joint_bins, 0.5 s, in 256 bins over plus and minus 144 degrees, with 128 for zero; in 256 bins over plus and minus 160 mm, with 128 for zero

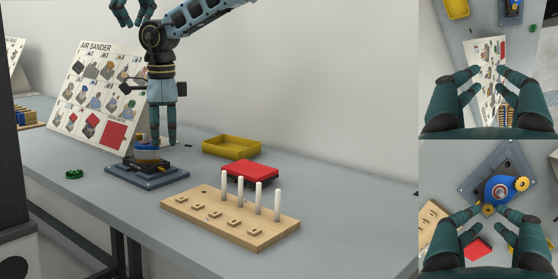R joints 78 18 -125 115 -119 63 -122, 271 -42 974, 0 -1 -100, 64 77 -1, 24, tips 18 -20 130, 19 21 131, -19 18 130, -19 -18 130. L joints 103 60 -101 129 -85 87 -118, 373 191 1213, 0 0 -100, -99 10 0, 26, tips 19 21 131, 19 -21 131, -19 -21 131, -19 21 131. Torso joints 930. Base. Camera -324 -785 1258, 67 68 -29, 71 -71 -1

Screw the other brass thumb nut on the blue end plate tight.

126 130 129 129 127 130 138 6 128 133 128 128 121 127 128 121 126 128 136 126 128 128 128 128 128 128 128 60 128 128 128 128 128 128 128 128 128 128 128 128 128 128 128 128
